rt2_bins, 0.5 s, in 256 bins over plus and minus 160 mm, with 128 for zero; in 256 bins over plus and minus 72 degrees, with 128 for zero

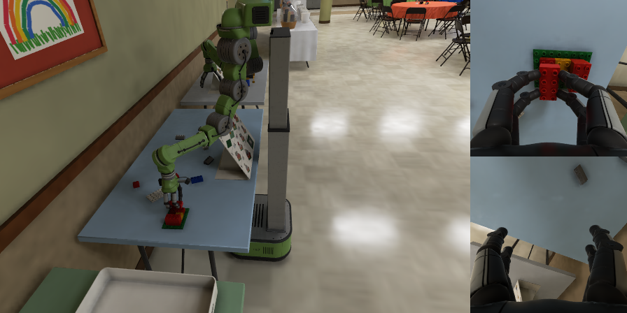R 360 -486 1043, 0 0 -100, 90 43 0, 126, tips 18 -74 147, 18 74 147, -18 74 147, -18 -74 147. L 341 535 833, 0 0 -100, -6 100 0, 25, tips 18 21 146, 18 -20 146, -18 -21 146, -18 21 146. Base. Camera -103 1434 1680, 14 -83 -54, -99 -13 -6

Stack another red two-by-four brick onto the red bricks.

0 128 128 128 128 128 128 0 128 128 128 128 128 128 128 128 128 128 128 128 127 126 125 128 128 128 234 128 128 128 128 128 128 128 128 128 128 128 128 128 128 128
